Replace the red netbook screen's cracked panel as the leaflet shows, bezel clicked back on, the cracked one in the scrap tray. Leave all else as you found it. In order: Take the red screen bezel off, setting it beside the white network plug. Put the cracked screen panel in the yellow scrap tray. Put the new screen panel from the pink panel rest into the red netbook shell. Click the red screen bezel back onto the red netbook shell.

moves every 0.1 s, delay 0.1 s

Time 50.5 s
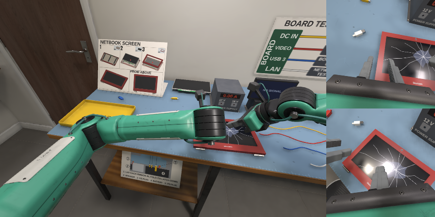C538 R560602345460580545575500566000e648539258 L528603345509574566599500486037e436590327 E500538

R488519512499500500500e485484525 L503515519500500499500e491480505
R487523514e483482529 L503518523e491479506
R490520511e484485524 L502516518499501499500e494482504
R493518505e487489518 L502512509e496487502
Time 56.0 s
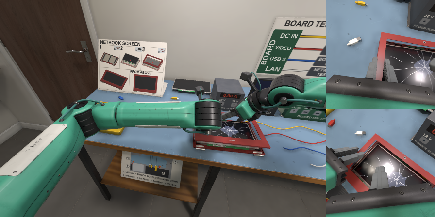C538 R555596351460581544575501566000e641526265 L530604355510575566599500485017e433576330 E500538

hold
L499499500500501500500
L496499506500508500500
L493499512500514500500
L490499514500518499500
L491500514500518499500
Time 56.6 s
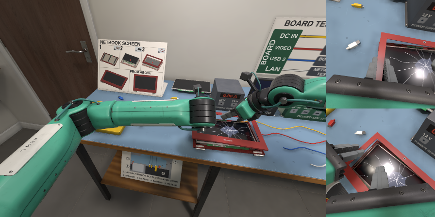C538 R554596351460581544575501566000e641526265 L529605358519575564596500472017e425576330 E500538

L491500513500518500500
L492499513500518500500
L491499514500518500500
L491500513500518500500
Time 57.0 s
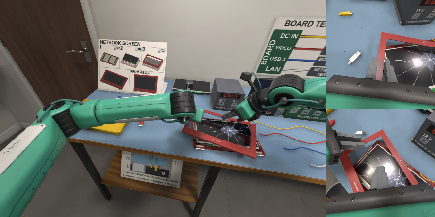C538 R555596351460581544575501566000e641526265 L526605364535575556585500448017e413576328 E500538

L491500513500518500500
L491500513500518499500
L490500513500518499500
L490500513500518500500
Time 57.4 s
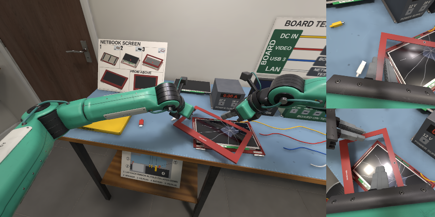C538 R555596351460581544575501566000e641526265 L522605370548575545568500427017e405577326 E500538

L490499513500518500500
L491499512500517500500
L490499512500517500500
L490499512500518500500
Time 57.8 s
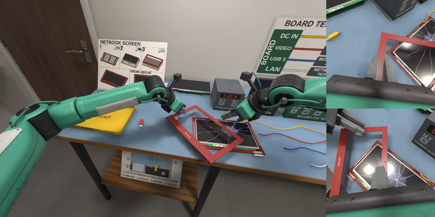C538 R555596351460581544575501566000e641526265 L519605376558575531548500412017e401577325 E500538

L489499513500518500500
L489500512500518500500
L490500512500518500500
L490500512500517500500
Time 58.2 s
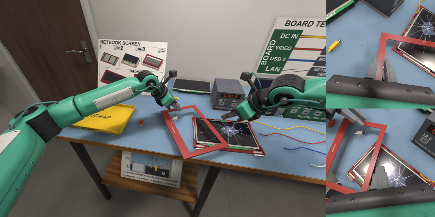C538 R555596351460581544575501566000e641526265 L515605382565575515523500403017e402579325 E500538

L489499512500517500500
L488499512500518500500
L488499512500518500500
L489501511500517501500
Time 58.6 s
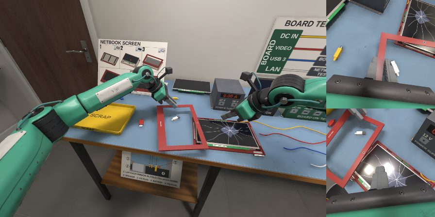C538 R555596351460581544575501566000e641526265 L511606387567575497497499400017e407580326 E500538

L491504509500514500500
L493509506500511500500
L495516503
L497518501
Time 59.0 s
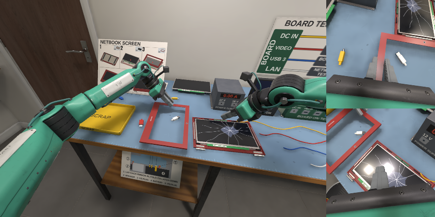C538 R555596351460581544575501566000e641526264 L508609391565574485478499402017e413581328 E500538

L499516499501500500500
L499511498501501500519
L499505498
L499501499
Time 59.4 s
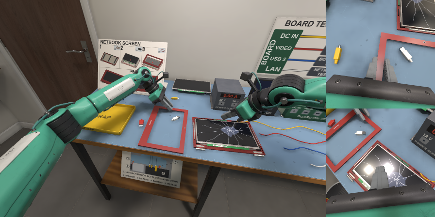C538 R555596351460581544575501566000e641526264 L507615391565575485477500403034e413583327 E500538

hold
hold
hold
L500482499
R501499499500500499540 L501467498500500501511
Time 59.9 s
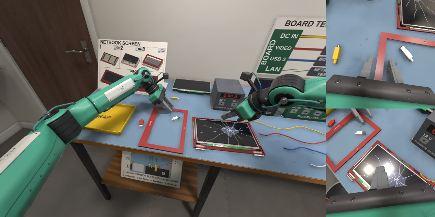C538 R555596351460581544575501566000e641526264 L507613391565575485477500403036e413582327 E500538

R509500496499498497540 L507465494500499503500
R519502494497495495540 L514475490501499506500
R529503492495492492526 L521487484502499511500
R535505491494490489500 L524496480503499514500
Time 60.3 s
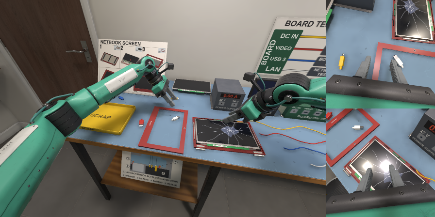C538 R562597349463585538570498571047e644528261 L513603387558580486478499402047e417574329 E500538

R532505490493489487500 L521500479503499515500
R527505492493489486500 L514501480503499515500
R524504493493488486500e496496506 L510500480502498516500
R524504493493488486500e496497507 L509500481502498516500
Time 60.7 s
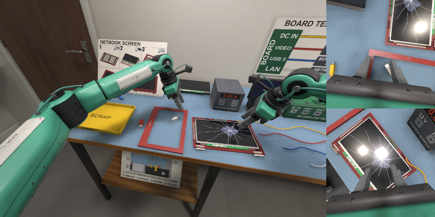C538 R575600346475594524557494582047e644528260 L520603379538592491480498402047e424566330 E500538

R524505492493489486500 L511500481503499516500
R523504492494489486500 L511500481503499515500
R523504493494489487500 L510499480503499515500
R524503494493489487500 L509499480502499516500
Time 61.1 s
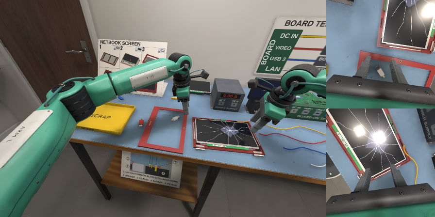C538 R585602343490599512541493591047e642526262 L525604371517598495482498402047e433559331 E500538

R524504493493489486500 L510498481502498516500
R522504494493489486500 L508499482503498516500
R515503495493489487500 L502499482503499515500
R509503497494489487500 L496499483503499515500
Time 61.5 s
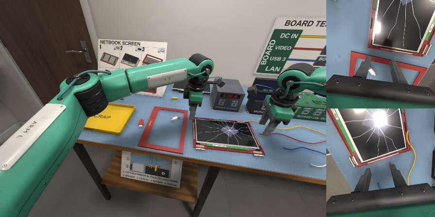C538 R594604341508600501524497597047e639522265 L528604364494600500485499401047e444553329 E500538

R502507498495492490500 L494503487502499512500
R498512499497494493500 L496509491501499508500
R495517500498497496500e493503516 L500515495
R494518500 L503518497500500501500
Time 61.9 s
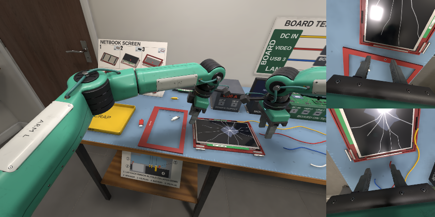C538 R594609341519598497515501599047e635520272 L527607360481598501486499401047e449553329 E500538

R496512499 L502513498
L500504499
hold
R498498499
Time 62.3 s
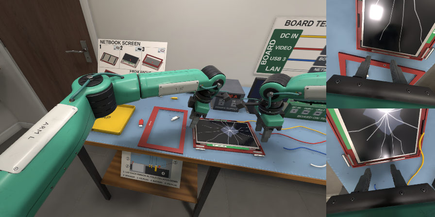C538 R593612340519598496515501599047e634521273 L528611360481598501486499401047e449554329 E500538

R501497498
R512485487
R524472474
R530465467
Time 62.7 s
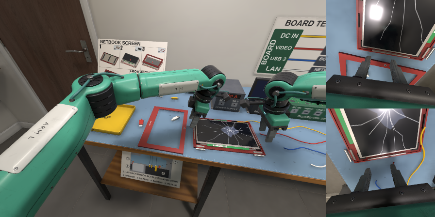C538 R598607335519598496515501599047e639521265 L528611360481598501486499401047e449554328 E500538

R529466468
R518478480
hold
hold
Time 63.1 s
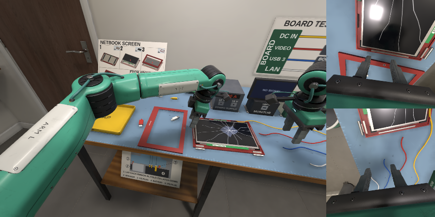C538 R606598328518598497515500599047e645525252 L527611360481598501486499401047e449555329 E500538

R499499499
R500498498
R501498498
R502498498
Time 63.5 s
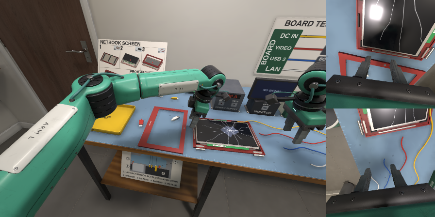C538 R606598327519598496515501599047e645525252 L527611360481598501486499401047e449554329 E500538

R504498497501501500500
R506497496501502500500
R509496495501503499500
R512496494500504499500e502501493
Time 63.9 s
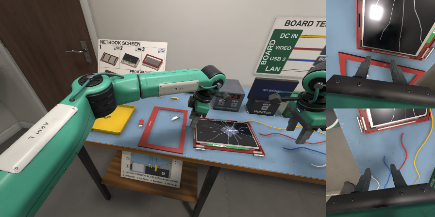C538 R609597326519598497517500598047e647527249 L527611360481598501486499401047e449554329 E500538

R513496492500504500500e503501489
R515495491501505500500e504503487
R517496490501505500500e505506486
R518497490501505500500e505507485
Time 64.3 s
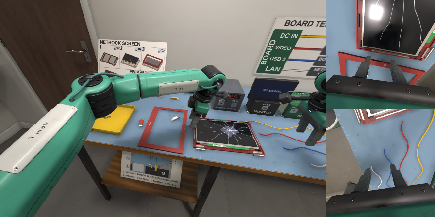C538 R616596323519598496524499597047e649529243 L527611360481598501486499401047e449555329 E500538

R518498489501506500500e506510484
R517499488501506500500e506510484 L499499499
R516500487500506501500e506511484
R516501487500506501500e506514484
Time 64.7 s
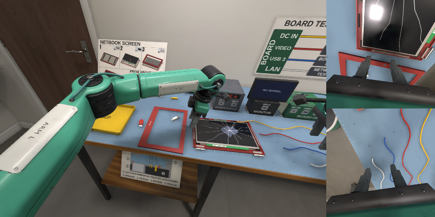C538 R623596318517598496532498595047e651534235 L527611360481598501486499401047e449555329 E500538

R515503487500505502500e506517484
R512505488500505502500e505518488
R509507489500504502500e505519489
R506508490500504503500e504521493
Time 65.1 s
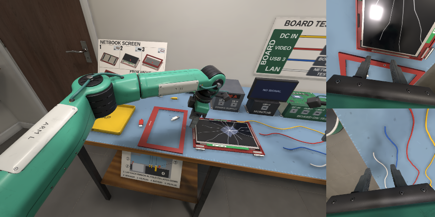C538 R629598314513599495539499592047e654543229 L527611360481598501486499401047e449555329 E500538

R504509492500503503500e504522494
R501510494499502503500e504525498
R498510496499501503500e504529501
R495510498499500503500e503530505
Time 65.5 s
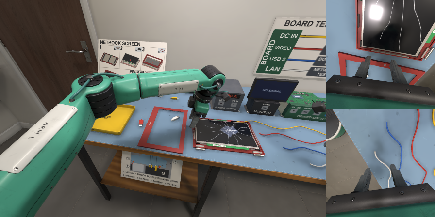C538 R630603312508600494542502591047e655552227 L527611360481598501486499401047e449555329 E500538

R492509501500499503500e503530508
R490509504500499503500
R488507506499498503500e501529515
R485506507499497502500e499527518 Le503500499
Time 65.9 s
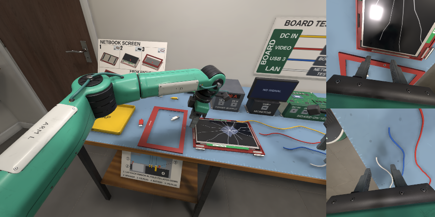C538 R626607314504600494540504591047e656563230 L527611360481598501486499401047e449555329 E500538

R484504509500496501500e499523520
R483502511500495500500e498519522
R482500512500495500500e497516523
R482498512500495499500e496511525
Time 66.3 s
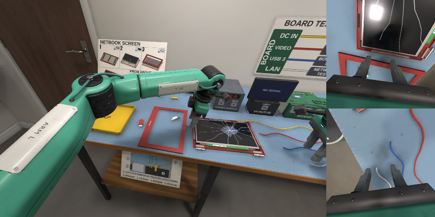C538 R619608318503600494534505594047e655570239 L527611360481598501486499401047e449555329 E500538

R482497512500495498500e495509526
R483494512500495498500e495506525
R483493512500495498500e495503524
R484492511500495497500e495500523
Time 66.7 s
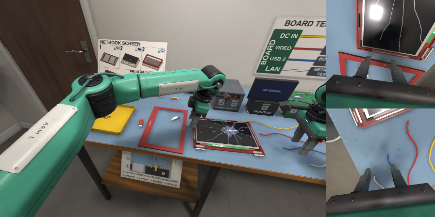C538 R613607324506600493527505596047e653572248 L527611360481598501486499401047e449554329 E500538

R485492510501495496500e495499521
R487491509501495496500e495497519
R488491508500496496500e494496520
R489490508500496497500e494495519
